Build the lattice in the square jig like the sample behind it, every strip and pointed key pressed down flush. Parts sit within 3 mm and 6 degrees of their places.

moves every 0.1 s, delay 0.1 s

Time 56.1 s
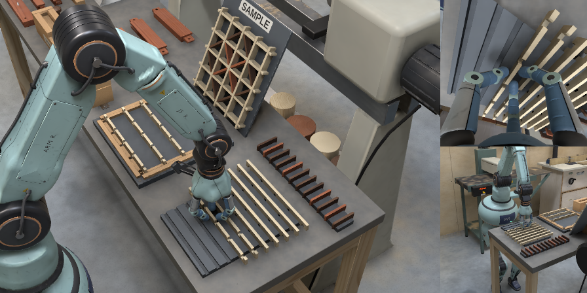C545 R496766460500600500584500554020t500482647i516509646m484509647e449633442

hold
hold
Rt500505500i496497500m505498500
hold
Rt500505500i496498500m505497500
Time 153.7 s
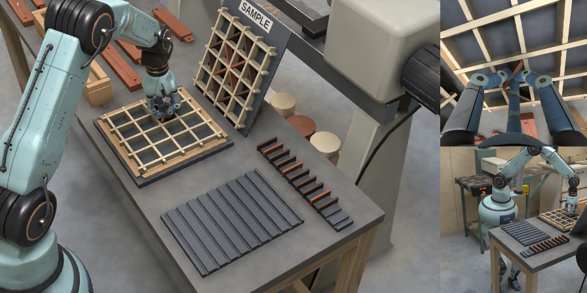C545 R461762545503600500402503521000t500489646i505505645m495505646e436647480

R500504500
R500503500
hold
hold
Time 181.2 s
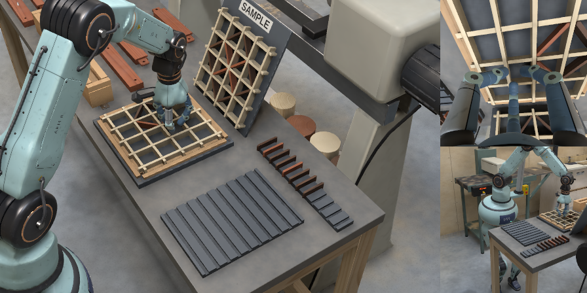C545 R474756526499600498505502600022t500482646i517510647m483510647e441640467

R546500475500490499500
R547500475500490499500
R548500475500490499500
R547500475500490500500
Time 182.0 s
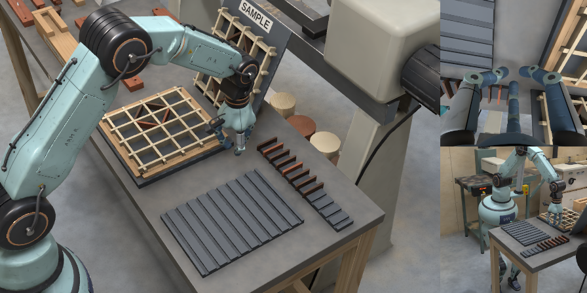C545 R513756505499600499476500597021t500482646i517510647m484509646e456646460

R547500475500490499500
R547500475500490500500
R547501475500491500500
R545502476500491499500
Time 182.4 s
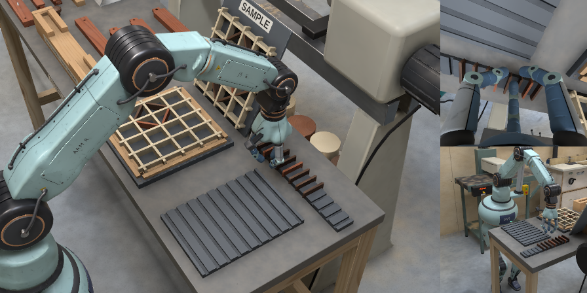C545 R534756494499600500461500592021t500482646i517510647m484509646e467654457

R542504478500491499500
R536506481500492499500
R528508485500494499500
R518508490500496500500
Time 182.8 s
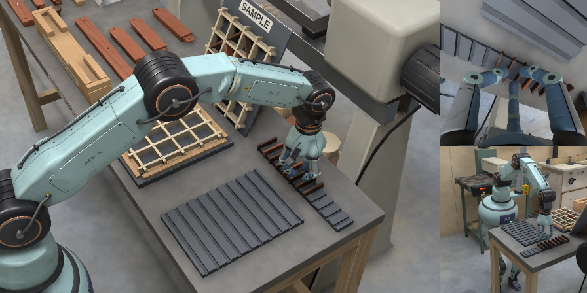C545 R552757485500600500449500586021t500482646i517510647m484509646e477665453

R511507494500498500500
R505506497
hold
R500502500
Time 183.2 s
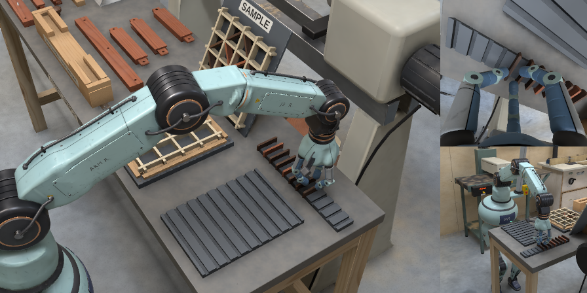C545 R558760482500600500446500584021t500482646i517510647m484509646e481671452

hold
hold
hold
R499503500
R499507501
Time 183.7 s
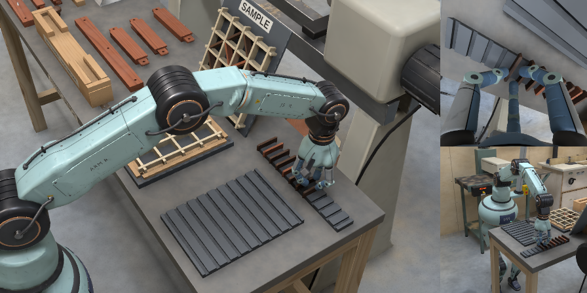C545 R558761482500600500446500584021t500482646i517510647m484509646e481671452

R500509501
R500509500
R500508500
R500505500
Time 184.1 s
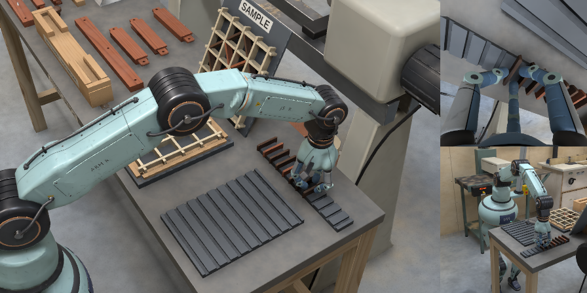C545 R558765482500600500446500584021t500482646i517510647m484509646e482673452

R500502500
hold
hold
Rt500505500i496498500m504498500
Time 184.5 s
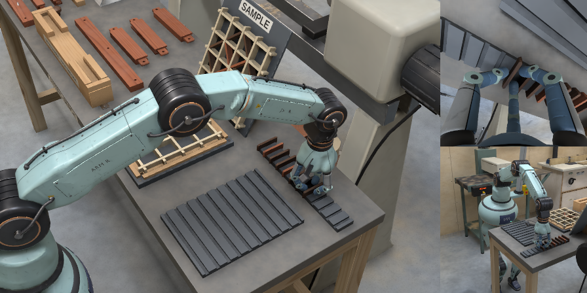C545 R558766482500600500446500584021t500482646i517510647m484509646e482673453

hold
Rt500505500i496498500m504498500
Rt500505500i496497500m504497500
Rt500505500i496497500m504497500
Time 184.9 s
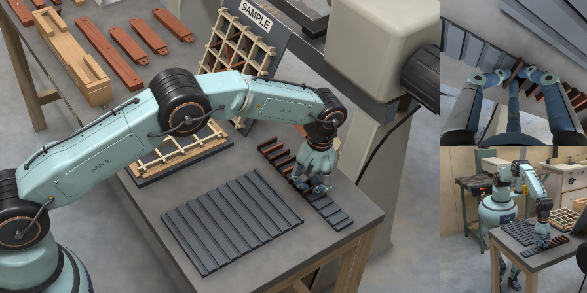C545 R558766482500600500446500584013t500487646i513508647m487508647e482673453

Rt500499500i495497500m500499500
Ri495497499
Ri497497499
Rt500514494i489493493m514492493
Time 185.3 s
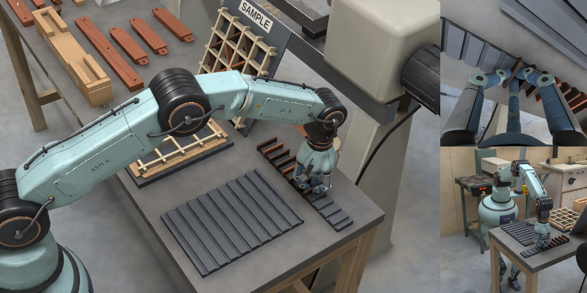C545 R558766482500600500446500584009t500486647i508506647m489507647e482673453

Rt500524487i479487483m526485482
Rt500530481i472482474m531482474
R500496500i474482475
R500490500t500527482i473482474
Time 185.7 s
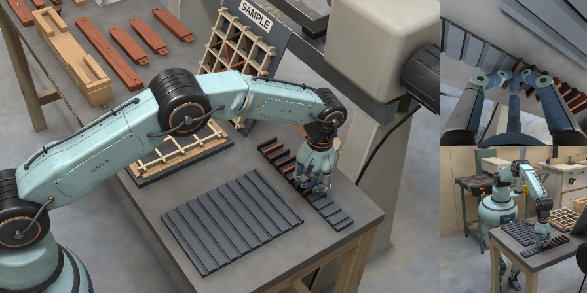C545 R558766482500600500446500584001t500489646i505505645m495505645e482673452

R500484501
R498480501
R492480502500501500500
R484482505500503500500
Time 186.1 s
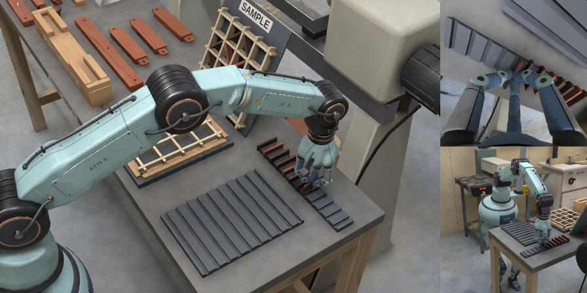C545 R557759482500600500446500584001t500490646i505505645m495505645e480668452

R473489510500506500500
R464495515500508500500
R456498521500510500500
R452499526500511500500
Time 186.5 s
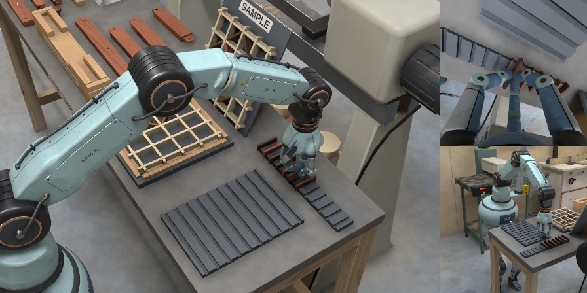C545 R547754486501600500453500588001t500490646i505505645m495505645e473659453

R453500529500511501500
R454500531500511501500
R456500533500511501500
R457500535500511501500
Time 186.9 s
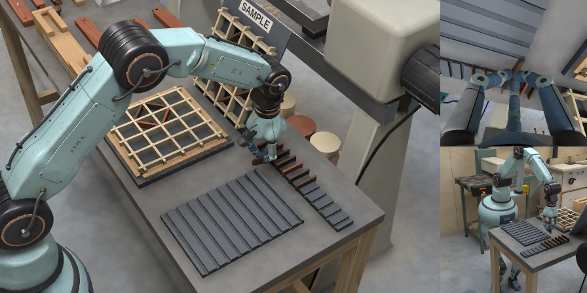C545 R526754498501600500469500595001t500490646i505505645m495505645e462649458

R458500536500511501500
R459500538500511500500
R461500539501511500500
R461500540501511501500
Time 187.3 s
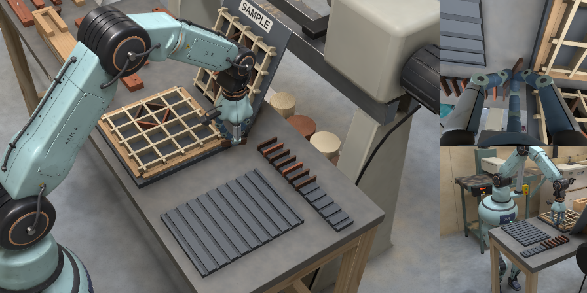C545 R507754514501600500485501599001t500490646i505505645m495505645e453646464

R463500542500511501500
R464500543500511500500
R465500543501511500500
R466500541501511500500
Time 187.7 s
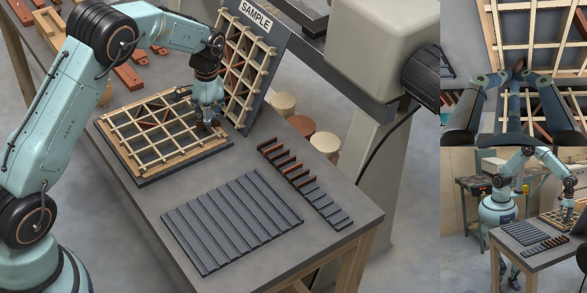C545 R490754532500600499502501600001t500490646i505505645m495505645e447647472

R471501537501510501500
R476503532501508501500
R483504524500506500500
R489506516500504500500
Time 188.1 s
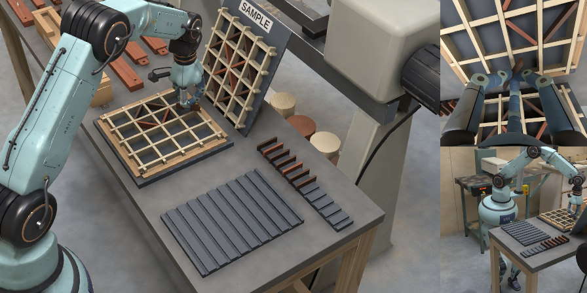C545 R477755549500600500517500598001t500490646i505505645m495505645e442651480

R494506508
R498505503
R500504500501500500500
R500503500
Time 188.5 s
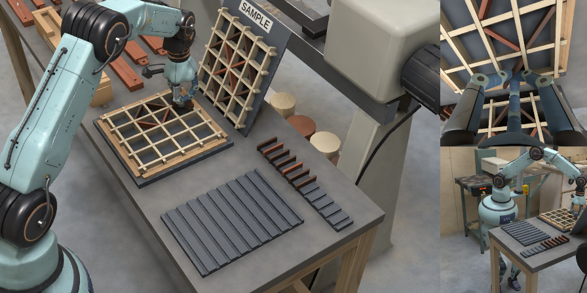C545 R474757553500600500521500598001t500490646i505505645m495505645e441654484

hold
R500501500
hold
hold
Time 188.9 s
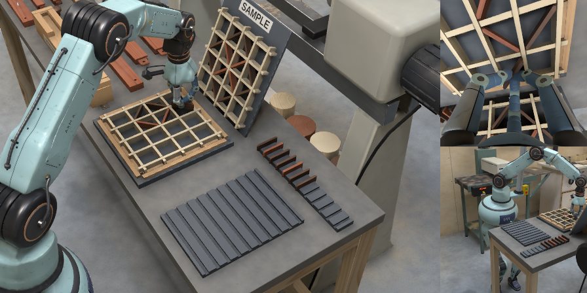C545 R473758553500600501521499598001t500490646i505505645m495505645e441654484

hold
R500500500498501500500
R501501500497501499500
R501503500
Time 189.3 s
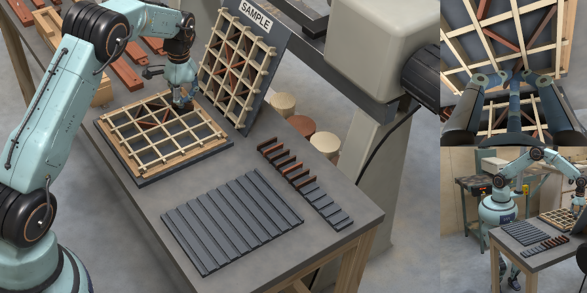C545 R474758553500600499522501598001t500490646i505505645m495505645e441655484

R500505500
R500505500
R500505500
R500505500
